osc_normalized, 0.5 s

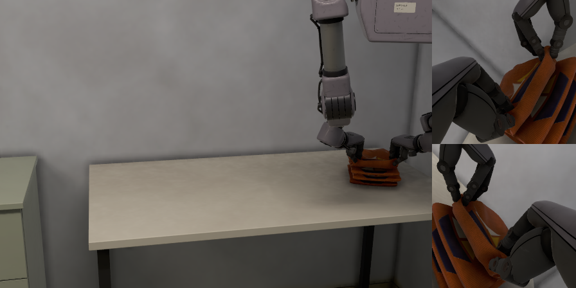R 495 -65 100, 44 21 -87, 67 58 48, 2, tips 19 32 124, 21 50 125, 5 47 126, -11 47 122, -28 49 110. L 496 64 99, 44 -21 -87, -66 58 -48, 0, tips 14 -34 123, 21 -49 125, 5 -49 126, -11 -47 122, -28 -49 110. Base. Camera -1541 258 730, 95 16 -28, 17 -99 1

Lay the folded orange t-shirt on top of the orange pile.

[-0.053, 0.012, -0.018, 0.000, 0.000, 0.000, 1.00, 0.000, 0.000, 0.000, 0.000, 0.000, 0.000, 0.000, 0.000, 0.000, 0.000, 0.000, 0.000, 0.000, 0.000, 0.000, -0.056, 0.007, -0.016, 0.000, 0.000, 0.000, 1.00, 0.000, 0.000, 0.000, 0.000, 0.000, 0.000, 0.000, 0.000, 0.000, 0.000, 0.000, 0.000, 0.000, 0.000, 0.000, 0.000, 0.000, 0.000]
